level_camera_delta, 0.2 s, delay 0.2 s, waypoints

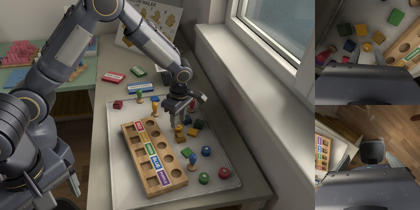R -213 437 224, 0 100 0, -64 0 -77, 110. L 65 633 676, 0 100 0, -64 0 -77, 44. Base. Camera 688, -1 63 77, 100 2 0

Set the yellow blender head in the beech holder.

R500500500500500500500 L500524500500500500483 B500500499
